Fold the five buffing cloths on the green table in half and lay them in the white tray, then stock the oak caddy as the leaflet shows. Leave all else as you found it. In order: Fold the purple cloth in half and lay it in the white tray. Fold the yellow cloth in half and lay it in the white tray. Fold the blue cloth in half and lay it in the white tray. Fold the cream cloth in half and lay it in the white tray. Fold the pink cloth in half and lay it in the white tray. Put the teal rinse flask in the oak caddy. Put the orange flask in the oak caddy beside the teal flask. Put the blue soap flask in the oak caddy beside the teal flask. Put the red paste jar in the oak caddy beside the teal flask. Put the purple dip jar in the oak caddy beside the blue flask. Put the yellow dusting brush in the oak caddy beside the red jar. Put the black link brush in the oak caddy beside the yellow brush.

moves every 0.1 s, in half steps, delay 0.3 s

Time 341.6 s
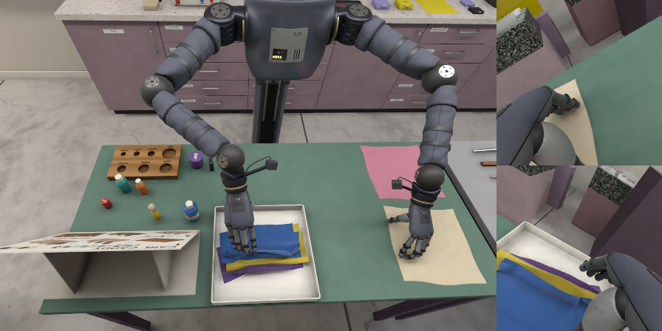C553 R512677326520598495504494400096t515488623i521606624m504607626r487607621l472603603e442624409 L630702330482598496495503600096t513513623i521398625m503393625r487393621l472395602e657619426

L457506501m501502501e488498489
L454504502t499500500e488502489
L452504504m502503501e488502489
L452506504i500496499e486502489
R500500500 L450506503
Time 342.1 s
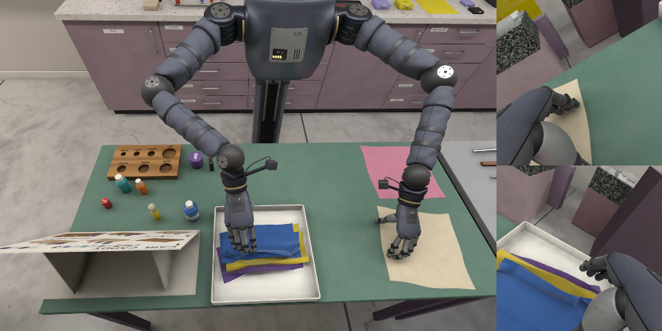C553 R512677327520598495504494400096t515488623i521606624m504607626r487607621l472603603e442624409 L620702330482598495495504600096t517511623i521398625m503392625r487393621l472395602e654618423

L450504503m502504501
L450504503
L448506503
L450506503m502503500
L450506503
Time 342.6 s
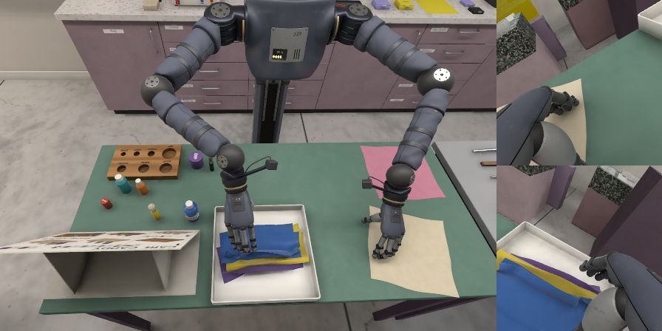C553 R512677326520598495504494400096t515488623i521606624m504607626r487607621l472603603e442624409 L608701330482598495495504600096t515512623i521394624m504393626r487393621l472395602e651619420

L448506503
L450504503e479502485
L450504503m501501500e475500482
L452504504
L454504504m501501501
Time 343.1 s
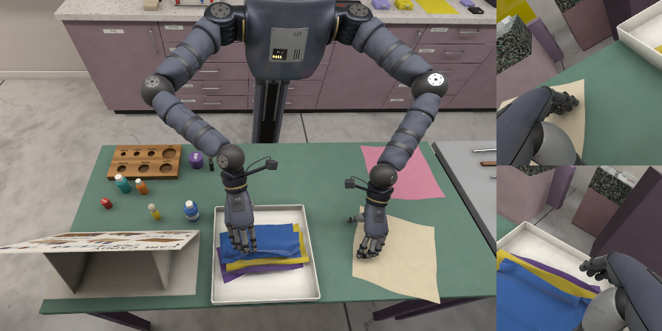C553 R512677326520598495504494400096t515488623i521606624m504607626r487607621l472603603e442624409 L595702330482598495495504600096t515512623i521394624m504395625r487393621l472395602e646621417

L456504503
L456504503m501501501
L459506501
L461506502
L463506502m501501500
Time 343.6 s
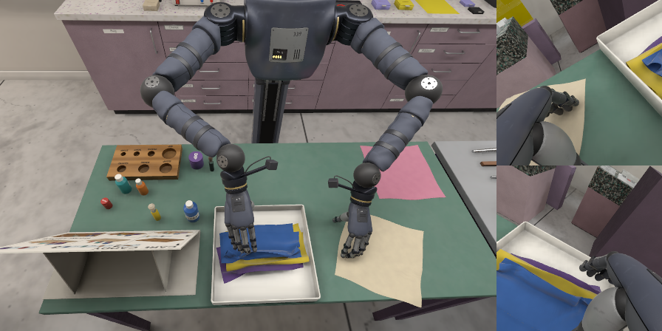C553 R512677326520598495504494400096t515488623i521606624m504607626r487607621l472603603e442624409 L583702331482598495495504600096t515512623i521394624m505394625r487393621l472395602e640622413

L465504503e480500489
L469504503e483498492
L471504504m500502501e483500492
L475504503
L479504502
